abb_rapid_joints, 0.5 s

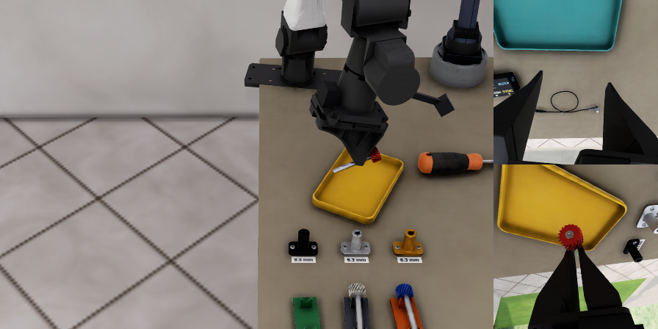R joints 24 8 106 61 106 94, 359 -169 69, 17 -22 -96, 93 35 9, 7. L joints 1 28 72 83 90 -2, 399 298 111, -6 1 -100, 5 100 0, 75. Camera 1154 -185 744, -74 -15 -66, -18 98 -2
T_ROB_R: MoveAbsJ [24.4,8.5,106.3,61.4,105.7,94.0], vmax, fine, tool0;
T_ROB_R: g_MoveTo 6.7;
T_ROB_L: MoveAbsJ [0.9,28.1,72.2,82.9,90.3,-2.3], vmax, fine, tool0;
T_ROB_L: g_MoveTo 75.0;

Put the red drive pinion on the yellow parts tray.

T_ROB_R: MoveAbsJ [32.1,13.0,107.1,61.9,116.6,95.1], vmax, fine, tool0;
T_ROB_R: g_MoveTo 0.0;
